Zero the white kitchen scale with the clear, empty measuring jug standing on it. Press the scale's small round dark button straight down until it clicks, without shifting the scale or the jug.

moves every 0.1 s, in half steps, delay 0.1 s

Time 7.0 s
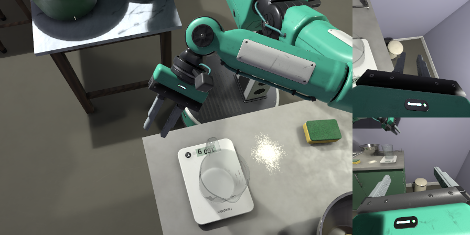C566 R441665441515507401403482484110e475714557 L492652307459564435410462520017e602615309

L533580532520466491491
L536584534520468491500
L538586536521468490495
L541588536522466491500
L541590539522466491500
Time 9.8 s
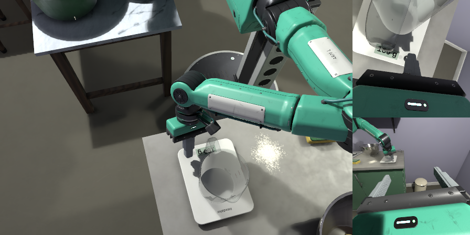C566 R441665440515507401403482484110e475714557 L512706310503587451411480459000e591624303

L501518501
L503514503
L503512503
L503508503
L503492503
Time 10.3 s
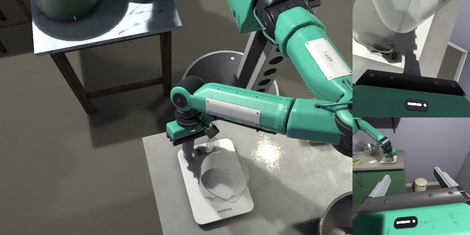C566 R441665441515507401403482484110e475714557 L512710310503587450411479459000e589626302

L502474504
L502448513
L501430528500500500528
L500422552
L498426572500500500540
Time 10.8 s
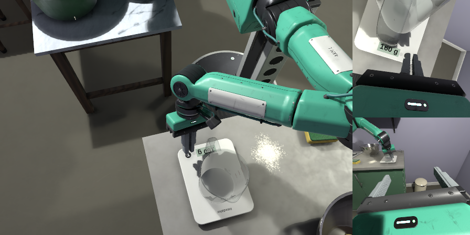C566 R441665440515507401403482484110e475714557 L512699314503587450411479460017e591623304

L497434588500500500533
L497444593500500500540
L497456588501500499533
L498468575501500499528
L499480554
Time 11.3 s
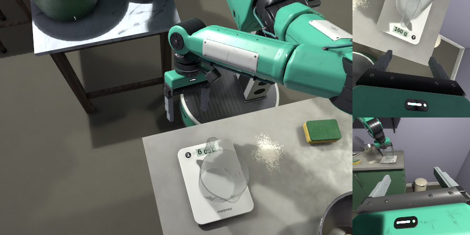C566 R441665441515507401403482484110e475714557 L511685336503587450411480460104e582605313

L499488535
L500494517
hold
L501498501
hold
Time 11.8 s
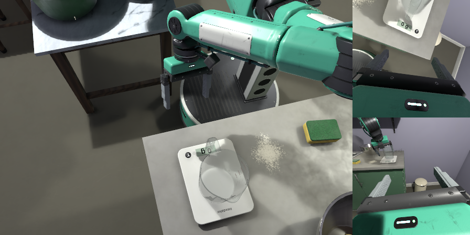C566 R441665441515507401403482484110e475714557 L510683342503587450411480460110e578599317

hold
hold
hold
hold
hold
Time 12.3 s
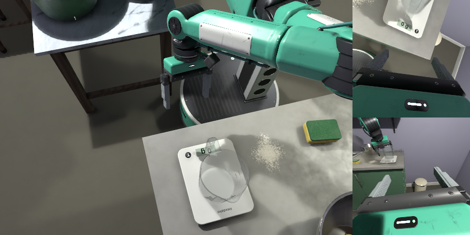C566 R441665441515507401403482484110e475714557 L510682342503587451411480460110e578599317

done
